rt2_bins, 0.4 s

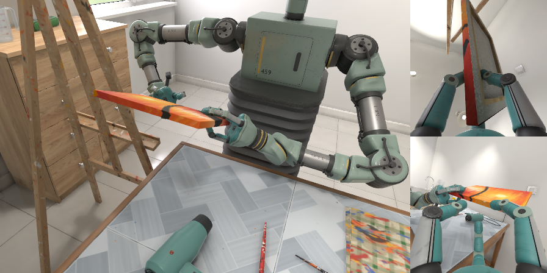R 334 -300 172, 69 61 40, 72 -66 -22, 49, tips 0 -33 147, 28 16 146, -28 16 146. L 433 -124 215, 36 -83 43, 53 -20 -83, 0, tips 0 9 146, 6 -5 145, -6 -5 145. Camera 1013 120 559, -77 -32 -55, -42 91 5

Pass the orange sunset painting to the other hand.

0 162 142 143 131 126 120 168 128 130 128 127 128 128 129 127 128 128 128 128 128 128 128 224 128 128 128 128 128 128 128 128 128
